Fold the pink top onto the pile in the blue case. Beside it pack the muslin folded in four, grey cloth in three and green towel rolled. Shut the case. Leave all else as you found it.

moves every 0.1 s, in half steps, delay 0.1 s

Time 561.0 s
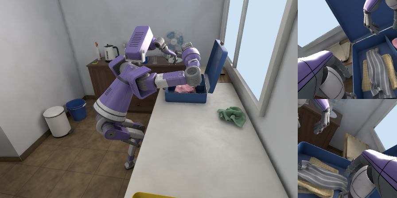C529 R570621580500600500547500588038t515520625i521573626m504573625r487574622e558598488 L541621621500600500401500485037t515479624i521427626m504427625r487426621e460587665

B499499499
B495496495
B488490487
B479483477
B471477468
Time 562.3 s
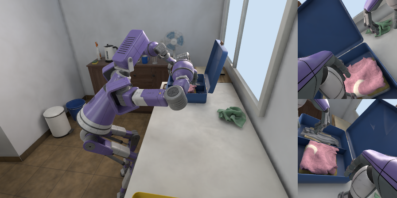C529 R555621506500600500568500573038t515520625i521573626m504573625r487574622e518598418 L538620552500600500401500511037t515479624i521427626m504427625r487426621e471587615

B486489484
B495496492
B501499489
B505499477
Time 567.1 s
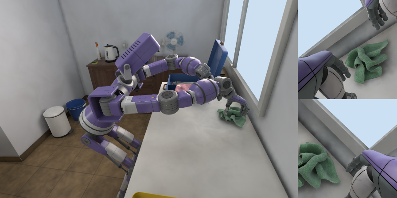C529 R610642451499600498600501503070t515504625i521589626m504589625r487590622e516603428 L597642493495599509400495503037t515479624i521427626m504427625r487426621e535595555

R508536507497518503500 L507536498507510504500
R507540504496518505500 L503538499507510504500
R503546503497512503500 L500548500e503514497
R501552503 L502552501
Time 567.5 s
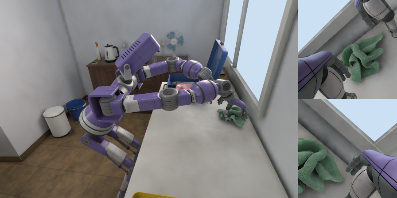C529 R612650452495600496599505489070t515504625i521589626m504589625r487590622e517606440 L598650493493599515401492510037t515479624i521427626m504427625r487426621e536599553

R501548498 L500548500
R500538500 L500536500
R500520500 L499520502
hold
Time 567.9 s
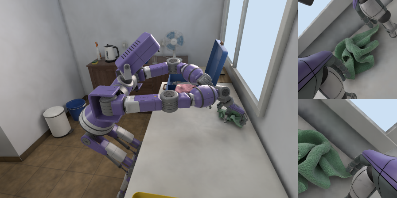C529 R612660453494600495599505487070t515504625i521589626m504589625r487590622e517611440 L598660493493599515401491511037t515479624i521427626m504427625r487426621e537603553

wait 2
L500500500
R500502500 L500502500
R500504500 L500504500
hold
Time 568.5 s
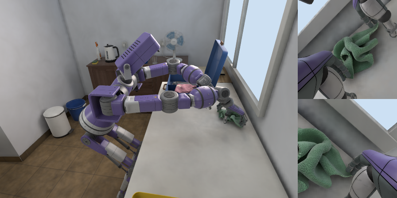C529 R612661453495600495599505487070t515504625i521589626m504589625r487590622e517611441 L598660493493599515401492511037t515479624i521427626m504427625r487426621e537603553

R500504500 L500504500
hold
R500504500 L499504502
L499504502
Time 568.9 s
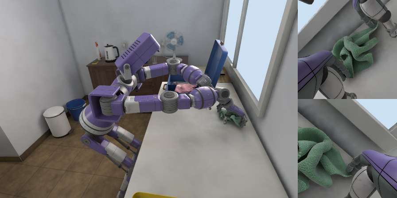C529 R612661453495600495599505487070t515504625i521589626m504589625r487590622e517612441 L598661493493599515401492511037t515479624i521427626m504427625r487426621e537604553

R498502499
hold
hold
hold
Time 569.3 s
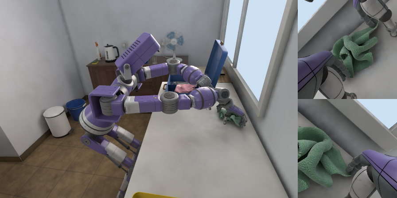C529 R612662452495600495599505487070t515504625i521589626m504589625r487590622e517612440 L598662493493599515401492511037t515479624i521427626m504427625r487426621e537604553

hold
R502502501 L500502500
L500504500
R499502502 L500504500
R498502499 L500504500
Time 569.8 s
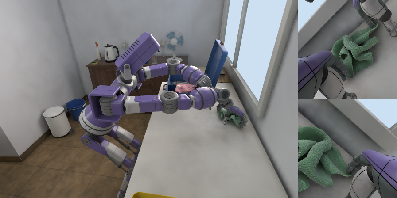C529 R612662453495600495599505487070t515504625i521589626m504589625r487590622e517612441 L598662493493599515401492511037t515479624i521427626m504427625r487426621e537604553

L500504500
R500502500 L500504500
R500502500 L499504502
R500504500 L499504502
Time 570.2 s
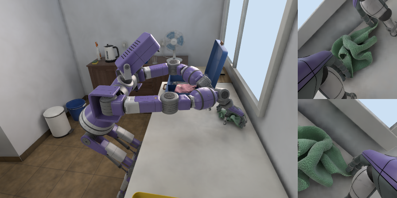C529 R612662453495600495599505487070t515504625i521589626m504589625r487590622e517612440 L598663493493599515401492511037t515479624i521427626m504427625r487426621e537604553

hold
L500504500
hold
R500502500 L500504500
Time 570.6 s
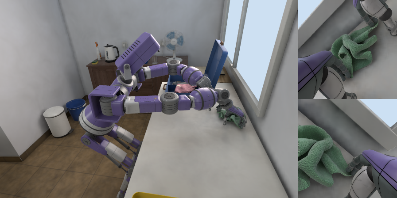C529 R612663452495600495599505487070t515504625i521589626m504589625r487590622e517612440 L598663494493599515401492511037t515479624i521427625m504427625r487426621e537605553

hold
hold
R500502500
hold
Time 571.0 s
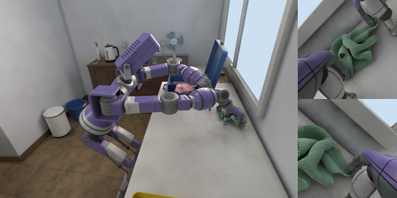C529 R612663453495600495599505487070t515504625i521589626m504589625r487590622e517613439 L598663493494599515401492511037t515479624i521427625m504427625r487426621e537605553

hold
R500502500 L499504502
hold
hold
hold
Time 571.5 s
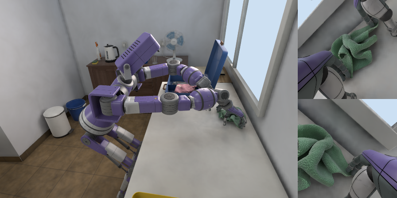C529 R612663453495600495599505487070t515504625i521589626m504589625r487590622e517613439 L598663494494599515401492511037t515479624i521427625m504427625r487426621e537605553

hold
hold
R502502501
R502504501 L500504500
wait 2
R500502500i500501500
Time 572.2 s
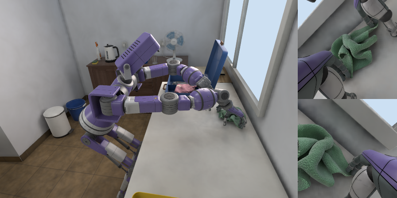C529 R612664453495600495599505487070t515504625i521589626m504589625r487590622e517613440 L598664494494599515401492511037t515479624i521427625m504427625r487426621e537605553

R500504500
Ri500501499
R495504496 L496506501
R490504491 L489506501
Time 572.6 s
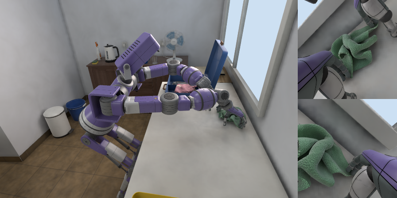C529 R612664453495600495599504487071t515504625i521590625m504589625r487590622e517613438 L598664494494599515401492511038t515479624i521426625m504427625r487426621e537605553

R484502484 L484504499
R481502481 L480504498i500501500
R477502478 L477504499
R476502478i499499501 L477504499
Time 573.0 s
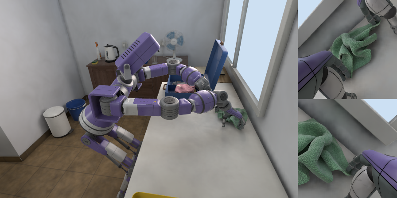C529 R608664449495600495599504487071t515504625i521590625m504589625r487590622e516614427 L594664493494599515401492511038t515479624i521426625m504427625r487426621e536605555

R472502477 L475504499
R472502477 L471504497
R468502473i500498500 L469502499
R469502471 L469502499
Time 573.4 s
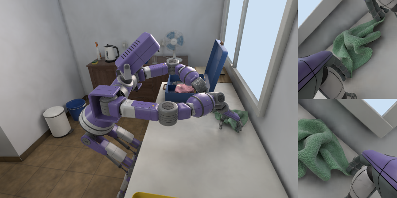C529 R602664444495600495599504487071t515504625i520590625m504589625r487590622e512614415 L589663493494599515401492511038t515479624i521426625m504427625r487426621e536604557

R467502471i500498500 L469504499i501501500
R467502473i500498500 L468504496
R465502470 L467502498i500501500
R467502471 L467502498
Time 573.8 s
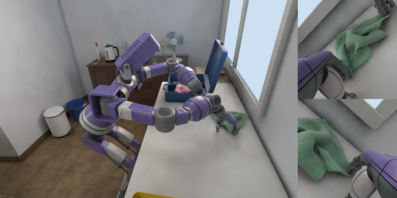C529 R595664438495600495599504487070t515504625i521589625m504589625r487590622e508614405 L582663493494599515401492511038t515479624i521427625m504427625r487426621e535604559

R467500471 L467502498i500501500
R467500471 L467502498
R469502471 L469502499
R470502474i501499501 L470502497i500501500
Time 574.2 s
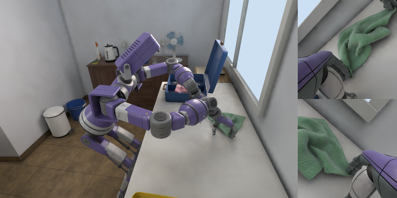C529 R588664432495600495599504487070t515504625i521589625m504589625r487590622e502615396 L576663492494599515401492511037t515479624i521427625m504427625r487426621e535604561

R472500475 L471502497
R474502477 L473504498
R476502478 L477502499
R477502480 L479502500
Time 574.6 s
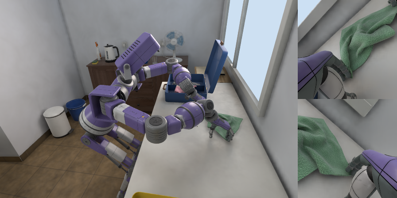C529 R583664427495600495599504487070t515504625i522589626m504589625r487590622e497615390 L570663492494599515401492511037t515479624i521427625m504427625r487426621e534604562

R480502483i499499500 L482502498
R482502484i499499499 L482504498
R489502488 L488504498
R495502494
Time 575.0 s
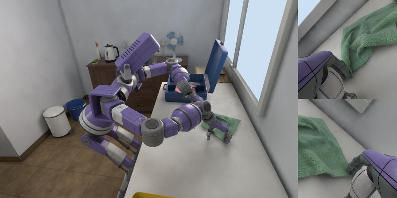C529 R579664424495600495599504487070t515504625i521588625m504589625r487590622e494615387 L567664491494599515401492511037t515479624i521427625m504427625r487426621e534605562

hold
Ri500501500
Li500500501
R500502500
L499504502
R498504499 L495504503i500499500
R494504498 L491504503
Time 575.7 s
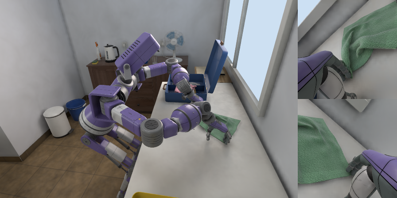C529 R579664424495600495599504487070t515504625i521589625m504589625r487590622e494615387 L567663491494599515401492511037t515479624i521427626m504427625r487426621e534605562

R492502498 L486504506
R489502496 L483504507
R486504498i500499501 L479502506i501501499
R484504497 L477502507
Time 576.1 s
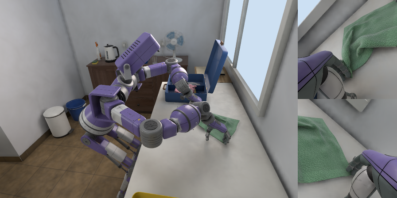C529 R577664423495600495599504487071t515504625i521590625m504589625r487590622e492615385 L564663493494599515401492511038t515479624i521426626m504427625r487426621e534605563

R484502497i500498501 L475502507
R482504497i500497500 L472502508i500501500
R482504497i500497500 L472500508
R482504497i500497500 L474500509
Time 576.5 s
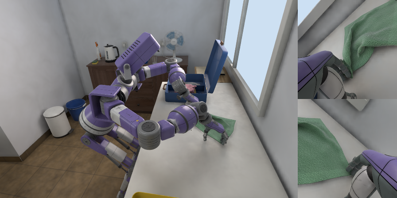C529 R574664423495600495599504487071t515504625i521591626m504589625r487590622e490615383 L558663494494599515401492511038t515479624i522427625m504427625r487426621e533605565

R482502497i500497500 L475502507
R485502495 L475502507
R486504498 L477500507i499501500
R486502498i500498500 L479502506
